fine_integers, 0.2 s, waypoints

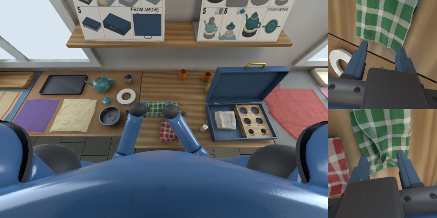R 446 -31 74, 44 0 -90, 90 0 44, 50. L 455 129 74, 44 0 -90, -90 0 -44, 50. Base. Head 0 63. Camera 92 0 798, 46 0 -89, 0 -100 0
44566,-3101,7383,19663,19669,4646,4957,45484,12881,7364,-19679,19656,-4614,5000,0,0,0,18,10989

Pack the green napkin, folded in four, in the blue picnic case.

45573,-3109,9085,20794,20787,2864,4957,46446,12904,9058,-20802,20775,-2827,5000,11,27,0,22,10984
